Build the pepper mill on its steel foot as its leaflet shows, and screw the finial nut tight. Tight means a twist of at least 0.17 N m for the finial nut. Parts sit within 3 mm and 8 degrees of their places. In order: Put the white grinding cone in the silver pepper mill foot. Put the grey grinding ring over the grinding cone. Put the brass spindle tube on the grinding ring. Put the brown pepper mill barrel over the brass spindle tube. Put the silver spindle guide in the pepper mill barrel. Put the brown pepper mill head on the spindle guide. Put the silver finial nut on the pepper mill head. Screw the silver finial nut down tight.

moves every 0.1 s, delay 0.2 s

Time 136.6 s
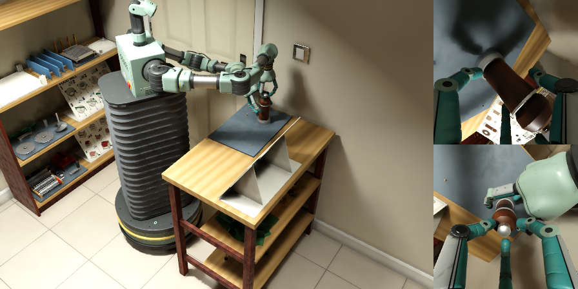C539 R564795711501600501547498588041t500472647i526515647m476514647e526742650 L560820715554569452584463541089t500552646i546474646m454474646e470788784

R488466495513495484500 L471488517
R486468495513495484500 L471488515
R483472494512495484500 L471488513
R481475493512495483500 L472487511
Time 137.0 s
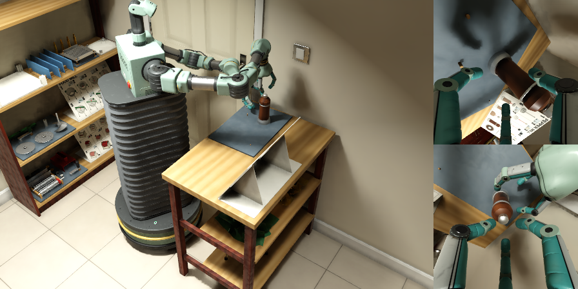C539 R561783710520596517538476589040t500472647i525514646m476514647e523742637 L549817722554569452584463541089t500552647i546474646m454474646e465790795

R478478492512495483500 L472486509
R476481491512495483500 L473485506
R474484490511496483500 L474485503
R473487490511496484500 L476485500
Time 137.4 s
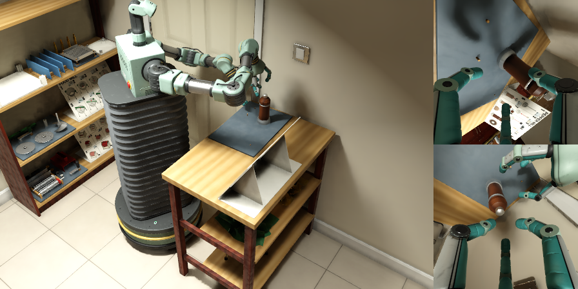C539 R556776708536589529528460587040t500472647i525514646m476514647e517744625 L542813725554569452584463541089t500552646i546474646m454474646e462790802

R474490491509496485500 L479486499
R477493493508497488500 L483488498
R483495495505498492500 L488491498
R490497498503499496500
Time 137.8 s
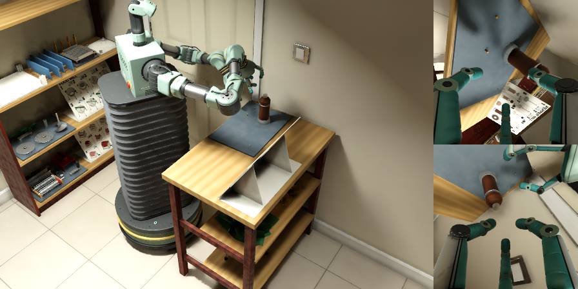C539 R548772706550576541515446583040t500472647i525514646m476514647e511747614 L534809725554569452584463541089t500552647i546474646m454474646e461789806

hold
hold
hold
hold
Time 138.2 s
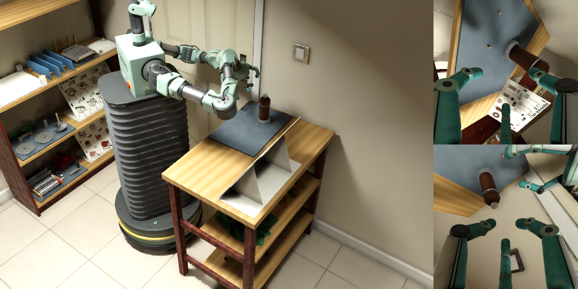C539 R545771705553572544511442581040t500472647i525514646m476514647e510748612 L532807724553570452584464541089t500552647i546474646m454474646e461789806

hold
hold
hold
R498498502
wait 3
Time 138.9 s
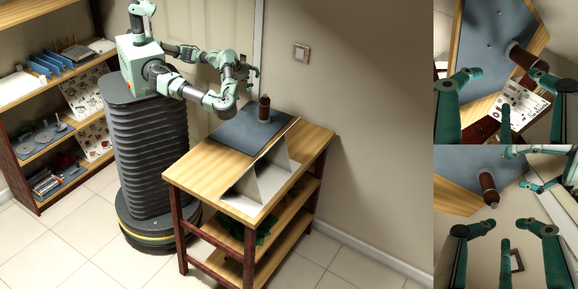C539 R545771705553572544511442581040t500472647i525514646m476514647e510748612 L532807724553570452584464541089t500552647i546474646m454474646e461789806

hold
hold
hold
hold
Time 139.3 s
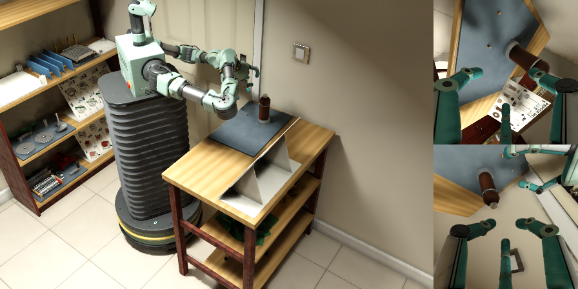C539 R545771705553572544511442581040t500472647i525514646m476514647e510748612 L532807724553570452584464541089t500552646i546474646m454474646e461789806

hold
hold
hold
hold
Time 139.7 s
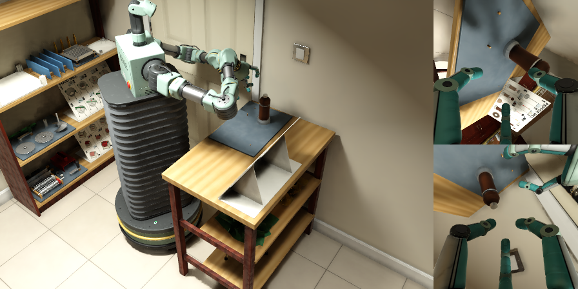C539 R545771705553572544511442581040t500472647i525514646m476514647e510748612 L532807724553570452584464541089t500552646i546474646m454474646e461789806

done
